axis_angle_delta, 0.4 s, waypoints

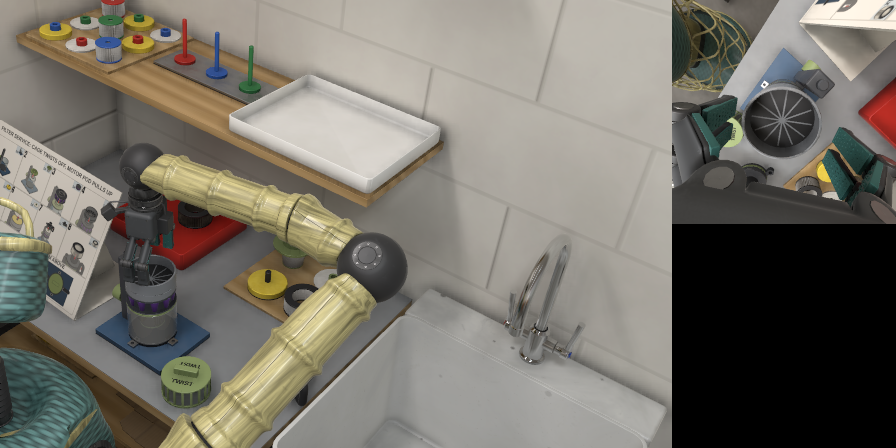R 540 42 196, 1 -1 -100, 99 14 1, 112. Base. Camera -576 -673 1261, 78 23 -58, 35 -93 10

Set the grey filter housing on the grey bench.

position: -0.2 -0.1 -3.8; rotation: -0.17 0.98 0.09 0.6
base: 0.0 0.0 0.0
